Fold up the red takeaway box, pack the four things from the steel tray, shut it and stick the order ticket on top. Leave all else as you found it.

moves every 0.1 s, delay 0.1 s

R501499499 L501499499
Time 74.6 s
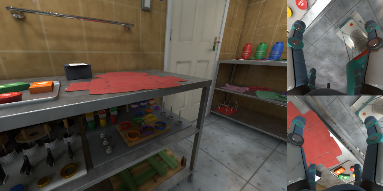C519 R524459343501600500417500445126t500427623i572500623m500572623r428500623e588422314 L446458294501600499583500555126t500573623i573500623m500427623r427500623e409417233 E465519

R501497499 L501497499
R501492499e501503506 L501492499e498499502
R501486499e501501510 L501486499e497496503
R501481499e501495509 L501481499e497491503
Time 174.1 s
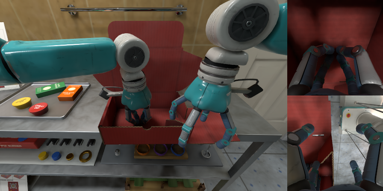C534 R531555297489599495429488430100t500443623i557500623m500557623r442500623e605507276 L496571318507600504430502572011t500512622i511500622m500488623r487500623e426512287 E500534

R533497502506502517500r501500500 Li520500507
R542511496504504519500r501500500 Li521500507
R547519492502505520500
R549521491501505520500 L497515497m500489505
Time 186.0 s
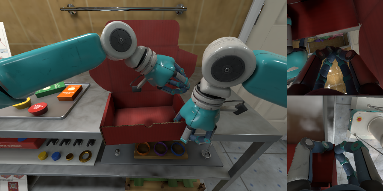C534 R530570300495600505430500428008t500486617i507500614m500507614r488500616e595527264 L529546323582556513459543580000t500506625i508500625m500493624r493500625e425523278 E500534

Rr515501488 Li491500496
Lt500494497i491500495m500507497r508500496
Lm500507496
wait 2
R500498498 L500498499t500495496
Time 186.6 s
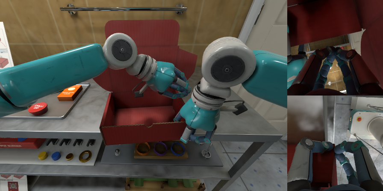C534 R530570300495600505430500428008t500486617i507500614m500507614r488500616e595527264 L530548323583554512460543581000t500506624i508500625m500493624r492500625e425524277 E500534

Rr516501488
Rr516501488 Lr507500496
R501499499r516501488 L500499499t500495497
Ri490501492r516501488 Li492500495
Ri490501492r516501488
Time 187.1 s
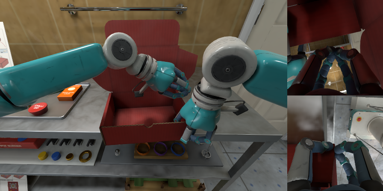C534 R530570300495600505430500428008t500486617i507500614m500507614r488500616e596527264 L530548323583555512460543581000t500506623i507500625m500493624r492500624e425524277 E500534

Rr516501488 L499503502500498500500
Ri490501493r516501488 L497510506500495500500i492500496
Ri490501493r516501488 L497512505500495500500
Ri490501493r516501488 L498509501
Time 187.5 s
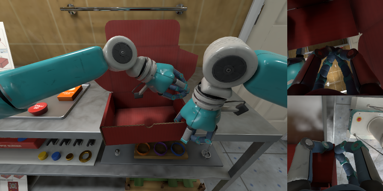C534 R530570300495600505430500428008t500486617i507500614m500507614r488500616e596527264 L529551325582555516456543579000t500506623i508500625m500493624r492500624e425525276 E500534

Ri490501493r516501488 L499507499r506500496
Ri490501493r516501488 L499509499i493500496m500506496
Rt500506497r515501489 L498512500t500496497
Rt500501500i497500498m500497498r508501494 L498514500i495500497r506500497
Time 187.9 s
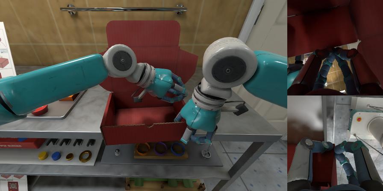C534 R530570300495600505430500429008t500486617i507500614m500507614r488500616e596527264 L529553325583554517456543579001t500507624i505500623m500493624r492500624e425526275 E500534

Rt500503498i494500496m500494496r511501492 L497516501m500507497
Rt500506496i491500493m500491493r514501489 L496519502t500488493i487500492m500517490r516500490
Rt500509495i489500492m500489492r516501488 L496519501499500503500t500478485i474500479m500530477r530500477
Rt500508495r516501488 Lt500471477i466500465m500538463r538500463
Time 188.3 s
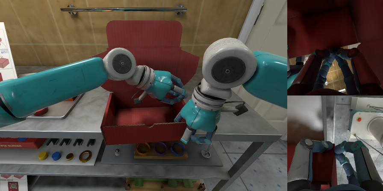C534 R530570300495600505430500429009t500485617i506500614m500507614r488500616e596527264 L529554325584552517457543579000t500506623i503500622m500492624r493500623e425527275 E500534

Rt499516493i482500488m500481488r523501483 Li466500466r537500465
Rr523501483 Lt500472478m500537464
Rr523501483 L497518500i466500468r536500466
Rt499515491i482500486r524501481 L498514500t500476482i470500474m500533471r532500472
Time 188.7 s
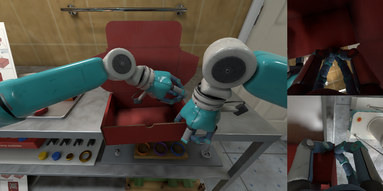C534 R530570300495600505430500429006t500487619i506500615m500506615r488500617e596527264 L529554325583552517457543579000t500505622i503500621m500494623r495500623e425527275 E500534

R499499500m500482486r524501481 L499508500t500488492i485500489m500518487r517500488
Rt499515490r524501480 L500503499t500501499i502500500m500501498r500500498
Rt499515491r524502481 L501497498t500501501i503500502m500501500r499500501
Rt499515491r524502481 L499489498t500498499i499500500m500505498r504500498
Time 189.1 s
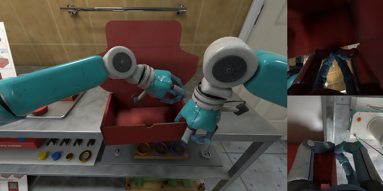C534 R530570300495600505430500429006t500487619i506500615m500506616r488500617e596527264 L529553325582555517456542579003t500507623i504500622m500492623r493500623e425526275 E500534

Rt499515491r524502480 L495480499t500486492i483500489m500521487r520500488
Rt499515491r524502480 L481482498t500476483i469500474m500533473r533500473
Rt499515490r524502480 L466492496t500473478i465500465m500537464r536500465
Rt499515490r524502480 L456497495i466500466m500536465r535500466
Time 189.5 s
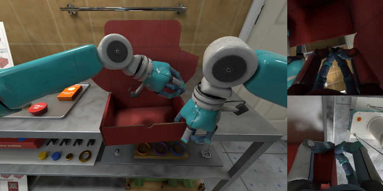C534 R530570300495600505430500428006t500487619i506500615m500506616r488500617e595527264 L523548324582555517455542579000t500506623i505500622m500494623r495500622e417525275 E500534

Rt499515491r524502480 L452497495i466500467e461504484
Rt499515491r524502480 L451497495500500500500t500475479
Rt499515491r524502480 L451497496t500476480i468500469m500534467r533500468
Rt499515491r524502480 L450497496t500482486i474500478m500528476r527500477
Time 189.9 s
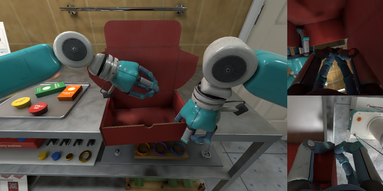C534 R530570300495600505430500428006t500487619i506500615m500506616r488500617e596527264 L502547323582555517455543578000t500506622i504500622m500494623r495500622e400525269 E500534

Rt499515491r524502480 L450497495500500500500t500488491i482500487m500520485r519500486
Rt499515491r524502480 L454497495t500494496i491500494m500510493r509500494
Rt499515491r524503480 L460497496t500499499i499500499m500503498r502500499
Rt499515491r524503480 L472505497t500499499
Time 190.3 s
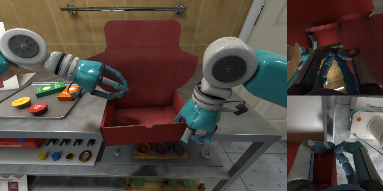C534 R530570300495600505430500428006t500487619i506500615m500506616r488500617e596527264 L481546322582555517455543578001t500507622i505500622m500493623r494500622e385522261 E500534

Rt499513492i483500488m500483488r522502483 L486515499t500503500i503500501m500498500r498500501
Rt500506497i492500495m500492495r511501493 L495517500t500498500i499500501m500503500r501500500
Rt500499500i501500500m500501500r499500500 L499513499t500498500m500503500r502500500
R500499499t500498500i502500500m500502500r498500500 L500510499
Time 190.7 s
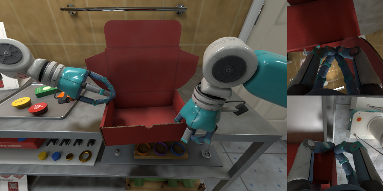C534 R530570300495600505430500428007t500486619i506500616m500506616r488500617e596527264 L475552321582555517455543578005t500509623i507500623m500491624r493500624e384524258 E500534

Rt500497500i503500500m500503500r497500500 L499510499t500496499m500504499
Rt500497500i503500500m500503500r497500500 L499513500t500496499
Rt500489502i514500504m500514504r488500503 L498517501t500499499i506500501m500501498r500500499
R500499500t500487503i518500506m500517506r483500505 L499513501t500504499i513500502m500497498r496500499
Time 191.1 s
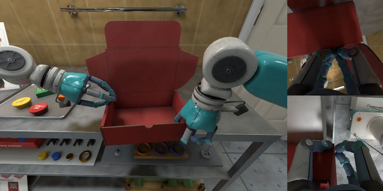C534 R530570300495600505430500428015t500482619i509500616m500510616r484500618e596527264 L475553322582554517456543579005t500509624i502500622m500490625r492500625e384525258 E500534

R500497500i517500506m500517506r484500505 L500505500t500505499i515500502
R500496501t500494502i512500504m500512504r492500503 L501499500i517500504r498500499
R500495501i507500502 L502493500t500504501i519500506m500500499
R500496499i504500501 L503493499t500502499i510500504m500502498r503500498
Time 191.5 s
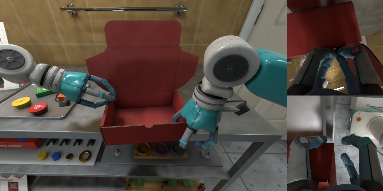C535 R530569299495600505430500428045t500470623i528500623m500528623r469500623e596527264 L475552322582555517455543578012t500513623i506500620m500488623r488500623e384524258 E500534

Rt500499500i503500500m500502500 L502496499t500495497i495500498m500510495r511500495
Lt500488493i482500490m500518489r519500488
Lt500482489i473500481m500525482r526500481
Rm500501500 Lt500482488i474500479m500526479r526500478
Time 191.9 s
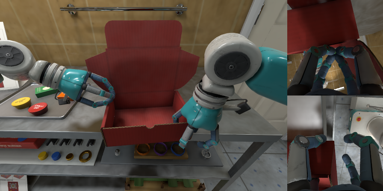C534 R530568299495600505430500428048t500469623i531500623m500531623r469500623e596527264 L475551321582555517455543578002t500508620i506500620m500493620r495500620e384524258 E500534

L500498499t500504504i505500504m500496503r494500503
R500492500 L500495499t500507503i506500503m500495502r495500502
R500473501499499499500e501484516 L500485500500499501500t500510503i510500503m500491503r491500503
R500458503498497497500t500504500i496500500m500495500r505500500e504466531 L500480499499499504500t500513501i515500501m500486501r486500501
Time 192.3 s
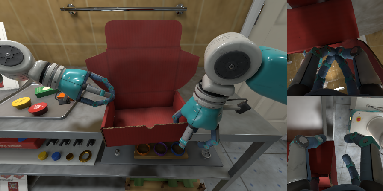C534 R530566299495600504430500428049t500469623i531500623m500531623r469500623e596524267 L475550321582555517455543578008t500512622i509500622m500490622r491500622e383523259 E500534

R501456506497496496500e504458534 L500488496496499511500t500513501i516500501m500485501r483500501
R507463507499496498500t500504500i496500500m500495500r505500500e510459526 L501498493494498518500
R523474502505498502500m500498500r502500500e531470504 L501501492493498521500
R539481497511500506500t500507498i489500497m500488496r511500496 L500501491493498521500t500501500i502500500r497500500
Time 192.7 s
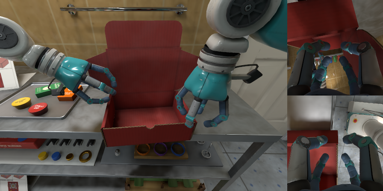C535 R533549302498600503434502425040t500473623i528500623m500527623r473500623e603507276 L475547320569571515445537575036t500525623i525500623m500476623r476500623e384515267 E500534

R548483496514501508500t500501500i499500500m500499500r501500500 L501501491493498521500
R551482496515501509500t500507498i490500497m500489496r511500496 L501502492493498521500
R551481497515501509500t500498501i501500501m500502501r498500501e557484443 L500502493494497521500
R551481496515501509500t500499501i502500501m500504501r497500501e551479436 L500502492494497521500
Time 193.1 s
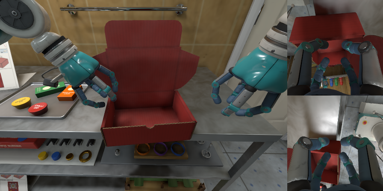C535 R553541301487596524432509427028t500478622i521500621m500519621r480500621e628501256 L474548316542590509433524570038t500526623i526500623m500474623r474500623e390509277 E500534

R552481496516501508500 L500502492493498521500
R545483497514501507500i503500501 L500504493493498518500
R524489498508500504500 L500513496496499510500
R506496499 L500521499
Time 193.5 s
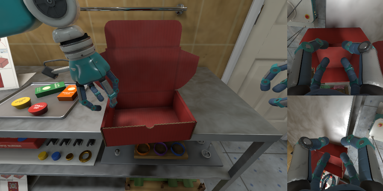C534 R573534299477587544430517431035t500476623i524500623m500524623r476500623e643486232 L473551313515599502425510566038t500526623i526500623m500474623r474500623e399505285 E500534

L499524501
L500520500t500495500i495500500m500505500r505500500
L501510499
Lt500495500i495500500m500505500
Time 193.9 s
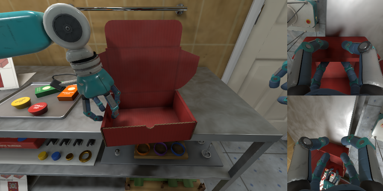C534 R573534299477586545430517431036t500476623i524500623m500525623r476500623e643486231 L473560313514599501425510566034t500523623i524500623m500476623r476500623e400509283 E500534

R500499500 Lt500495500i495500500m500505500r505500500
Lt500495500i495500500m500505500r505500500
Lt500495500i495500500m500505500r505500500
Lt500495500i494500500m500505500r505500500
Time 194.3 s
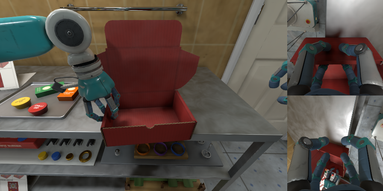C534 R573534299477586545430517431036t500476623i524500623m500525623r476500623e643486231 L473560313514599501426510566022t500517623i518500623m500482623r482500623e400509283 E500534

L500499499t500495500i494500500m500505500r505500500
Lt500498500i494500500m500506500r505500500
Lt500497498i496500498m500505498r504500498
Lt500486492i481500488m500520488r519500488
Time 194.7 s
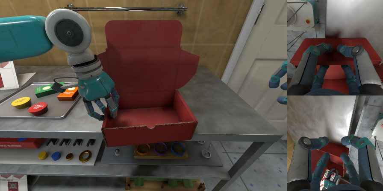C534 R573534299477586545430517431036t500476623i524500623m500525623r476500623e643486231 L473560313514599501426510566016t500514624i514500624m500485624r485500624e400509283 E500534

Lt500477484i469500475m500532475r531500476
Lt500474481i465500469m500536469r535500470
Li465500469m500535470r534500472
Lm500534471r533500473
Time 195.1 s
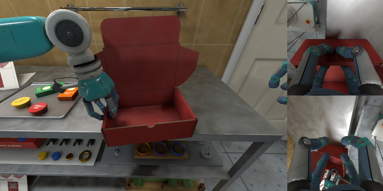C534 R573534299477586545430517431036t500476623i524500623m500525623r476500623e643486231 L473561313514599501425510566010t500511622i512500622m500488622r488500621e400509283 E500534

Lt500477483
hold
hold
L500497500
L500491500
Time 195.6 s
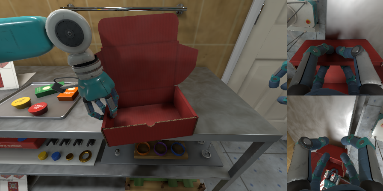C534 R573534299477586545430517431036t500476623i524500623m500525623r476500623e643486231 L473560313514599501425510566010t500511622i512500622m500488622r488500621e400509283 E500534

L500483499
L500475499
L500474499
L500484499
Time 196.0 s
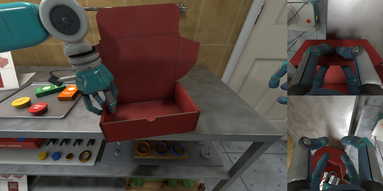C534 R573534299477586545430517431036t500476623i524500623m500525623r476500623e643486231 L473553314514599501425509566010t500511622i512500622m500488622r488500621e400505285 E500534

hold
hold
hold
L500498499 B501500494
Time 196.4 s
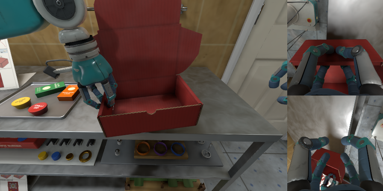C534 R573534299477586545430517431036t500476623i524500623m500525623r476500623e643486231 L473551313514599501425510566010t500511622i512500622m500488622r488500621e400505285 E500534

B504500480
B508500461
R501499499 L501499500 B511499447
B512497439
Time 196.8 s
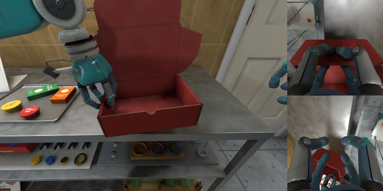C534 R573534299477586545430517431036t500476623i524500623m500525623r476500623e643486229 L473550313514599501425510566010t500511622i512500622m500488622r488500621e401505288 E500534

R501499500 L501499500 B512496439
B511494450
B509492466
B506490482
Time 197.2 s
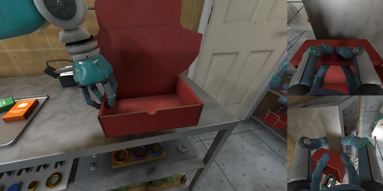C534 R574534299477586545430517431036t500476623i524500623m500525623r476500623e643486230 L473550313514599501425509566010t500511622i512500622m500488622r488500621e400505286 E500534

B502489495
R499498498 L499497498
hold
hold
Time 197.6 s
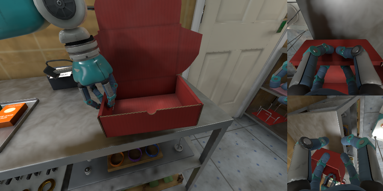C534 R573534299477586545430517431036t500476623i524500623m500525623r476500623e643486231 L473550313514599501425509566010t500511622i512500622m500488622r488500621e400504285 E500534

hold
hold
Li465500468r532500474
hold
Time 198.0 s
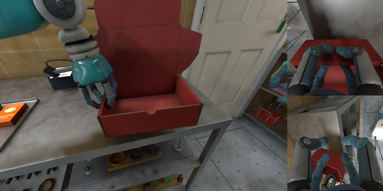C535 R573534299477586545430517431036t500476623i524500623m500525623r476500623e643486231 L473550313514599501425510566010t500511622i512500622m500488622r488500621e400504285 E500534

hold
hold
B500500500 E504500
E523500
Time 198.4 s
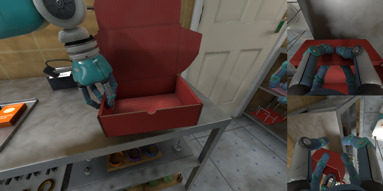C535 R573534299477586545430517431036t500476623i524500623m500525623r476500623e643486231 L473550313514599501425510566010t500511622i512500622m500488622r488500621e400504285 E500534

E553500
E587500
R500499501 E614500
E627500
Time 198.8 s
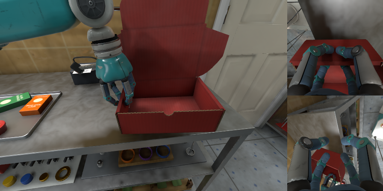C535 R589534279488586549415517450036t500476623i524500623m500525623r476500623e639486195 L495550317513599498444510582010t500511622i512500622m500488622r488500621e417504307 E514534

L499498499 E625500
R499499500 E606500
E574500
Lt500478484m501534470
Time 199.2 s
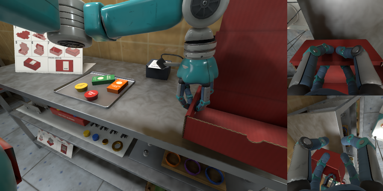C534 R602534227514586548401517498036t500476623i524500623m500525623r476500623e605486130 L539550306511599491492510599010t500511622i512500622m500488622r488500621e467504336 E544534

hold
hold
hold
hold
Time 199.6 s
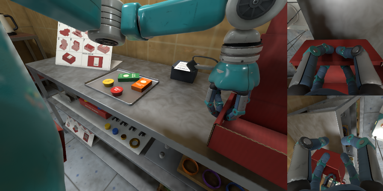C534 R602534217519586547402517507036t500476623i524500623m500525623r476500623e596486120 L547550302510599490501510600010t500511622i512500622m500488622r488500621e477504339 E549534

hold
hold
L484501513500497500500
L468503527500494500500
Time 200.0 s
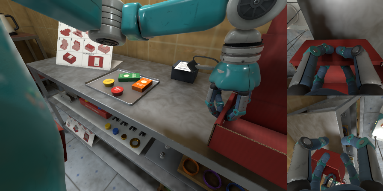C534 R602534217519586547402517508036t500476623i524500623m500525623r476500623e596486120 L546550302510599490501510600010t500511622i512500622m500488622r488500621e474504340 E549534

L461504533500492499500
L463504532499492499500
L465504531499493500500
L467503529500494500500
